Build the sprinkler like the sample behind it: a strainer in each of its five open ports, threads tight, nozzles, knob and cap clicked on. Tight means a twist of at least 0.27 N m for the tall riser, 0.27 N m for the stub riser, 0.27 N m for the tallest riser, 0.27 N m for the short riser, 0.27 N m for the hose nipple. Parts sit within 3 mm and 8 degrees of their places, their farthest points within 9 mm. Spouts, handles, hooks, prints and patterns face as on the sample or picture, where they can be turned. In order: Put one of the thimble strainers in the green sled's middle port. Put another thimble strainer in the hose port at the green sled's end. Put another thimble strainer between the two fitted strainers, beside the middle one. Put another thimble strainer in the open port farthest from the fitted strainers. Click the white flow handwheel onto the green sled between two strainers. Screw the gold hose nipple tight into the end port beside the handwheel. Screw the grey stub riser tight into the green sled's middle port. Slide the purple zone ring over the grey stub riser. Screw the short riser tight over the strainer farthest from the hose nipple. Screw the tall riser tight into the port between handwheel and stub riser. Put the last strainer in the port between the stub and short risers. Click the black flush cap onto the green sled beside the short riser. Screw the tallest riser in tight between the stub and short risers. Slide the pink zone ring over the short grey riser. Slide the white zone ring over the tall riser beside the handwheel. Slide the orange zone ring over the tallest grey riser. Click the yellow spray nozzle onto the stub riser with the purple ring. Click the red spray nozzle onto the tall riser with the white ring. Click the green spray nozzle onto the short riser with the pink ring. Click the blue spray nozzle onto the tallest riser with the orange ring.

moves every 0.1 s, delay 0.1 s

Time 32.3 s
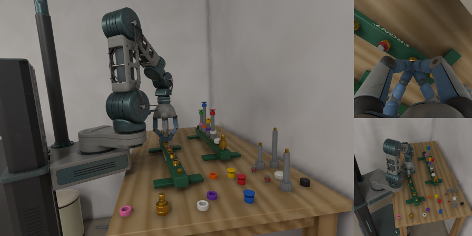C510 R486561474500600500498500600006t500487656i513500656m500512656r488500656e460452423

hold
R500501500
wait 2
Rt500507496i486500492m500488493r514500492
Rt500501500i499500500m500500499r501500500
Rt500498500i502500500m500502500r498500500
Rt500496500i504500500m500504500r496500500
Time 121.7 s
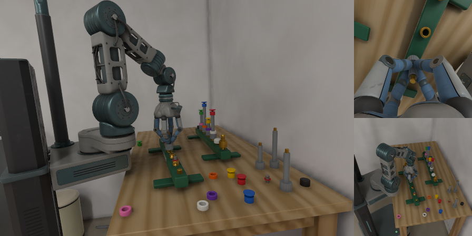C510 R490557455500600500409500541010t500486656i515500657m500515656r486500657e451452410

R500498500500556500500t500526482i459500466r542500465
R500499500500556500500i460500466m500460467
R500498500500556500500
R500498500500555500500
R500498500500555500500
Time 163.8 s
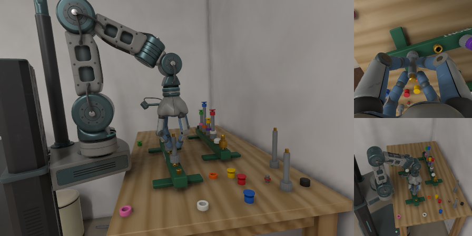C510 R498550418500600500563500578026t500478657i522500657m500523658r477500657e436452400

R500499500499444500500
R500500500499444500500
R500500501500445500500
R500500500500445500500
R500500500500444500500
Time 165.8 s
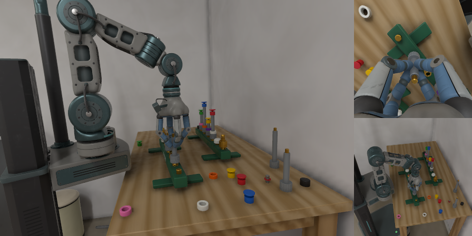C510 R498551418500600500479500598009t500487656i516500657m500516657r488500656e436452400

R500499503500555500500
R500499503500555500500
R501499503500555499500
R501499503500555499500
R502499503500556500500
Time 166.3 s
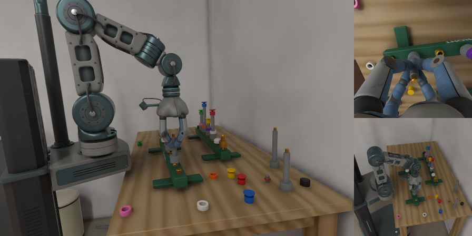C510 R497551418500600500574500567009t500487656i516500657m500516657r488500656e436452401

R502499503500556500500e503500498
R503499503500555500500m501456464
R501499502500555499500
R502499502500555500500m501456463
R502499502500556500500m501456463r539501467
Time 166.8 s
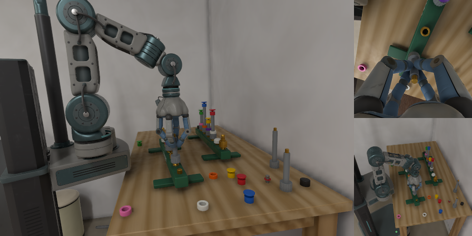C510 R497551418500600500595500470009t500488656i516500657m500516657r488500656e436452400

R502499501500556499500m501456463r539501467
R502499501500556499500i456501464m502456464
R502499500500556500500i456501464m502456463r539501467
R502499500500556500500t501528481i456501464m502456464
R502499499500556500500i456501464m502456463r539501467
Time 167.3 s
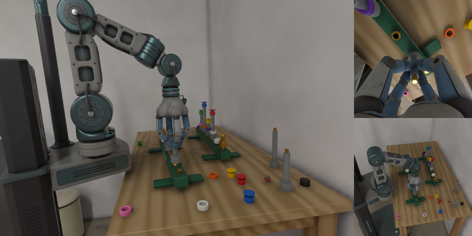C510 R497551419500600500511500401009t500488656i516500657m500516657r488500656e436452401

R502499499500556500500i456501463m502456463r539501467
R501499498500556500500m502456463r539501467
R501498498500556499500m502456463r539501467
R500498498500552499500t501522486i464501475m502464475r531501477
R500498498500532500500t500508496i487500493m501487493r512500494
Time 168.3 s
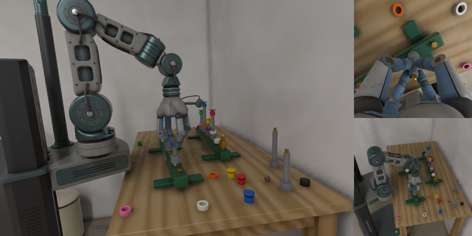C510 R498551419500600500410500457017t500483657i519500657m500519658r483500657e437452400

Rt500496501m500502500r496500501
hold
hold
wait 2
R500500500500477500500
R500500500500453500500
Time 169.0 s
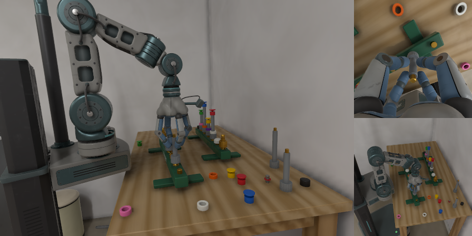C510 R498551418500600500410500456027t500477658i523500657m500523658r478500658e436452400

R500500500500445500500
R500500500500445500500
R500500500500444500500
R500500501500444500500
R500499501500445500500
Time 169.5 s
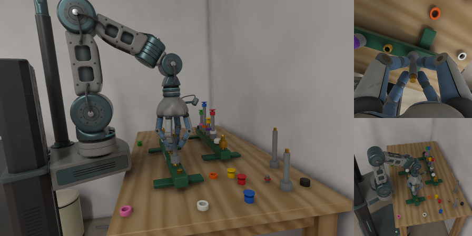C510 R497551418500600500495500400027t500477658i523500657m500523658r478500658e436452400

R500499500500445500500
R500500500500444500500
R500500500500444501500
R500500500500445501500
R500500500500445500500
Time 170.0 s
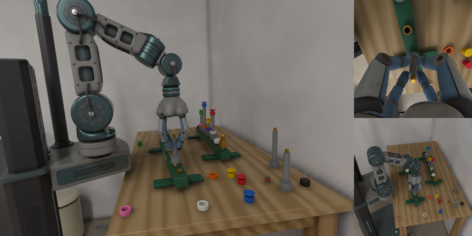C510 R497551418500600500584500446027t500477658i523500657m500523658r478500658e436452401

R500500500500445500500
R500500500500444500500
R501500500500444500500
R500500500500445500500
R500500500500445500500
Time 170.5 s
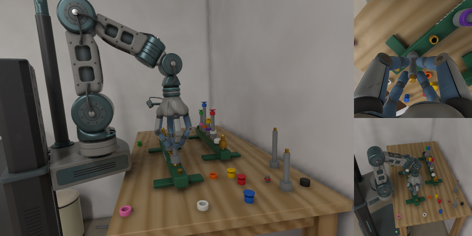C510 R498551418500600500593500536027t500477658i523500657m500523658r478500658e436452401

R500500500500445500500
R500500500500445500500
R500500500499444500500
R500500500499444500500
R500500500500445500500
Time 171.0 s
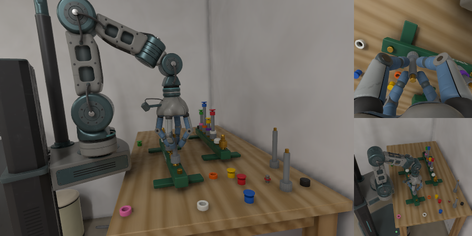C510 R498551418500600500515500599027t500477658i523500657m500523658r478500658e436452401

R500500500500445500500
R500500500500444500500
R500500500500444500500
R500500500500445500500t500505500i495500500m500495500r505500500
R500500500500445500500
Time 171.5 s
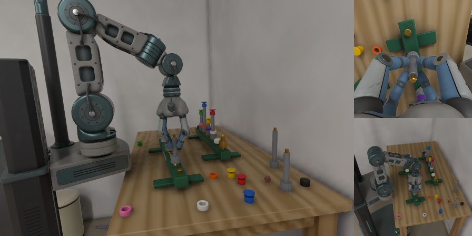C510 R498551418500600500422500563027t500477658i523500657m500523658r478500658e437452401

R500500500500448500500t500506500i495500500m500495500r505500500
R500500500500468500500t500506500i495500500m500495500r506500500
R500500500500493500500t500506500i495500500m500495500r505500500
R500500500500521500500t500500499i499500500m500497500r501500500
R499500500500544500500t500512493i482500490m500482490r518500490
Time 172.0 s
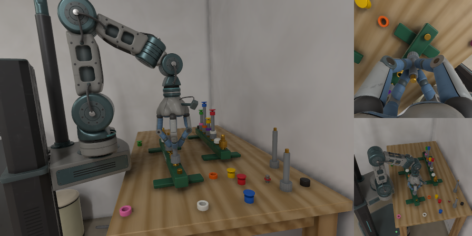C510 R498551418500600500400500499014t500484659i517500658m500517658r484500658e437452401

R499500500500554500500t500523485i467500476m500466476r534500476
R500500500500556500500t500531478i457500464m500457463r543500463
R500499500500556500500m500458465
R500499501500555500500m500459465e501499497
R500499501500555500500t500529480i459500466
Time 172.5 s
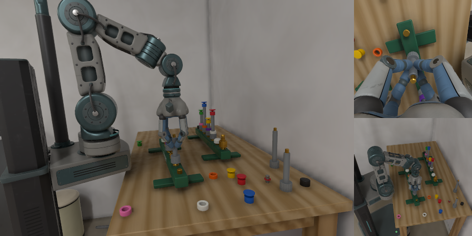C510 R498551418500600500441500581010t500486656i515500657m500514657r486500657e436452401

R499499500500556499500r541500465
R500499501500556500500
R500498501500555500500
R500499501500555500500
R500499501500556500500
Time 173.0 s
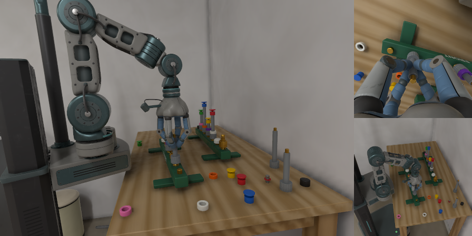C510 R498551418500600500540500592010t500486657i515500657m500514657r486500657e436452400

R500498501500556500500
R500498501500555500500
R500498501500555500500
R500498500500556500500
R500498500500556500500
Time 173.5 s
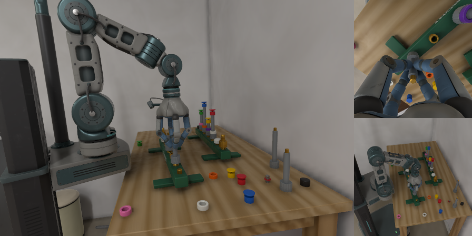C510 R498551418500600500599500511010t500486657i514500657m500514657r486500657e436452401

R500498501500556500500
R500498501500555500500
R500498500500555500500e500500497
R500498500500556500500
R500498500500556499500
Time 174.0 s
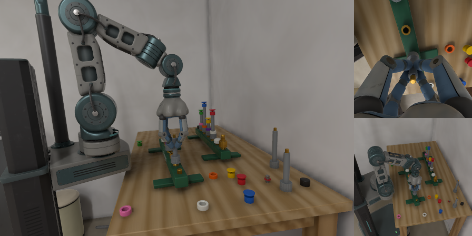C510 R498551418499600500560500420010t500486657i514500657m500514657r486500657e437452401

R500498501500556500500
R500499500500557500500
R500499500500558500500
R500499500500558500500
R500499500500558499500t500528481i460499466m500458464r543499464
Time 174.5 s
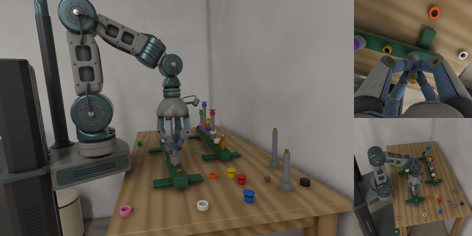C510 R498551418499600500452500412010t500487656i514500656m500515657r485500657e437452401

R499499500500554500500
R499499500500535500500t500526482i461500467m500457463r544500462
Rt500525483i463500469r544500463
hold
hold
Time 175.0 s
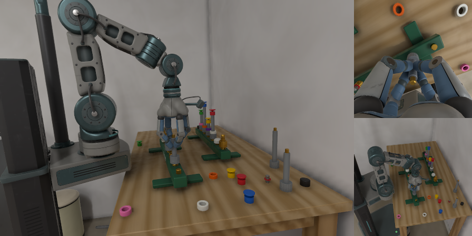C510 R498551418500600500411500455009t500488655i511500656m500516658r483500658e437452401

Rt500519488i471500478m499465474r537500474
Rt500507496i489500494m500487493r514500493
Rt500499500i501500500m500501500r499500500
Rt500497500i503500500m500503500r497500500
Rt500495500i505500500m500504500r496500500
R500500501t500492501i508500500m500504499r496500499
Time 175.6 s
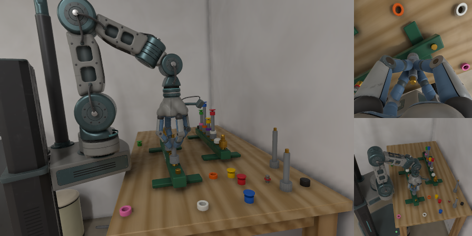C510 R498551418500600500410500456015t500486656i514500656m500520658r480500658e436452401

Ri508500501r497500499
Rr499500499
Rt500498501
Ri501500501m500499500
Rm500499500
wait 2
R500487500t500498500i502500500m500502500r498500500
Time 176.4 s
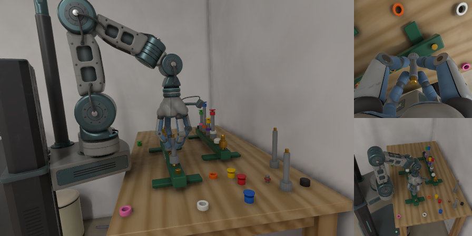C510 R498551418500600500410500456026t500477658i523500658m500522657r477500657e436452401

R500474500
R503470499500499500500
R508472498500497500500
R521479495500491500500
R533486492500486500500
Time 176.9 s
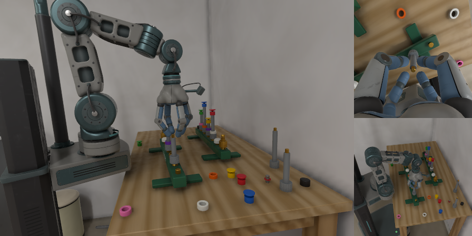C510 R499539418500600500411500454030t500476658i525500658m500524657r475500657e432453400

R541492490499483501500
R543495490499481500500
R543497490500481500500e538503504
R543498489500482499500e539506502
R544499488500482499500
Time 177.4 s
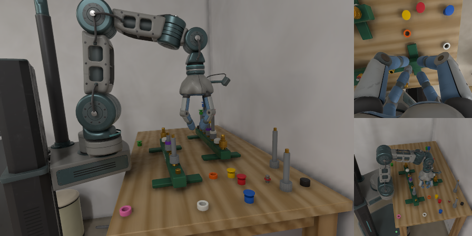C510 R522534411499600500432500426030t500475658i525500658m500524657r475500657e455453404

R544499490500481499500
R543500490500481499500
R543501489500481499500
R544502489499481499500
R544503490499482499500
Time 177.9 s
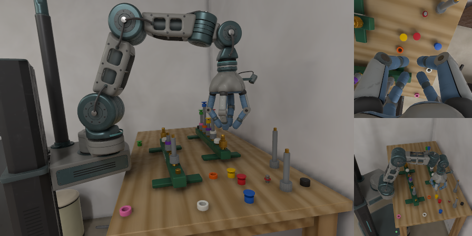C510 R543534405499600501459500409030t500475658i525500658m500524657r475500657e472458404

R543503490500482499500
R543504490500481499500
R543506490500481499500
R543507490500482499500
R541509490499483499500
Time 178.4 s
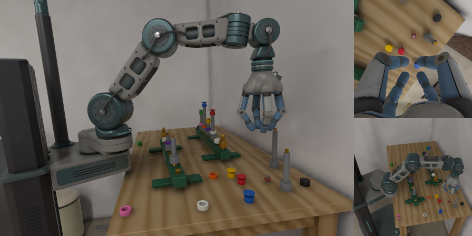C510 R567536398499600501493501400030t500475658i525500658m500524657r475500657e495470404

R536512492499485499500
R523516496500491499500
R510518498500496499500
R502511499
hold
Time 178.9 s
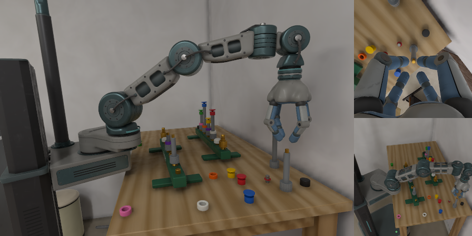C510 R582544393500600500516500401030t500475658i525500658m500524657r475500657e511484405

hold
hold
R500509499
R499520498
R499529498
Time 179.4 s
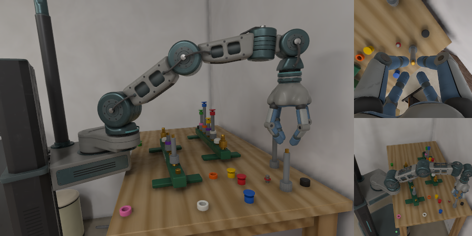C510 R582547393500600500516500401030t500475658i525500658m500524657r475500657e510484405

R499533499
R500535501
R500534500
R500531500
R500524500e502510497
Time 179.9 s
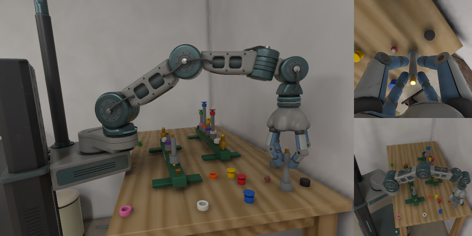C510 R581563393500600500516500401030t500475658i525500658m500524657r475500657e511487404

R500514500
hold
hold
Rt500505500i495500500m500495500r505500500
hold
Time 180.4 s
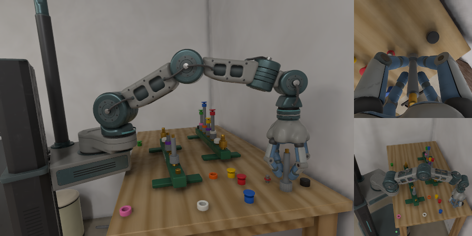C510 R582570393500600500516500401030t500475658i525500658m500524657r475500657e512490403

Rt500505500i495500500m500495500
Rt500505500i494500500m500495500r505500500
Rt500505500i494500500m500495500r505500500
Rt500505500i494500500m500495500r505500500
Rt500501500i499500500m500499500r505500500
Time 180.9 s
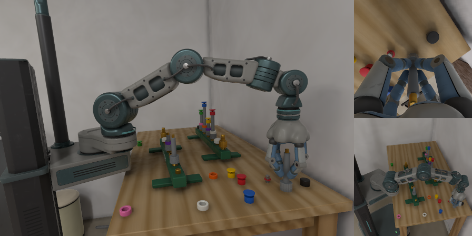C510 R581570393500600500516500401015t500483658i517500658m500517658r482500657e512490403

Rt500503498i495500497m500496498r504500498
Rt500507496i489500494m500490495r509500495
Rt500510495i485500492m500486493r512500493
Rt500507496i489500494m500489494r510500494
Rt500507497
